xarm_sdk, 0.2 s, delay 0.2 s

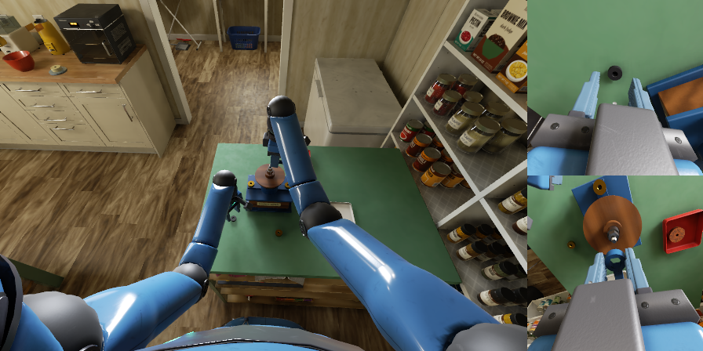R 643 -5 269, 6 3 -100, 99 -12 6, 30. L 534 161 49, 0 0 -100, 80 -60 -1, 45. Base. Camera 107 5 864, 61 4 -79, 6 -100 0
right.set_servo_cartesian([642.5, -4.7, 269.1, 176.8, -2.3, 82.9])
right.set_gripper_position(273)
left.set_servo_cartesian([533.7, 160.6, 49.1, -179.7, 0.0, 53.3])
left.set_gripper_position(408)
base.move(0.0, 0.0, 0.0)

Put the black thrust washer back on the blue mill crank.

right.set_servo_cartesian([666.9, 14.3, 275.7, 179.8, -0.5, 91.6])
right.set_gripper_position(155)
left.set_servo_cartesian([533.4, 160.0, 43.0, -179.9, -0.2, 53.3])
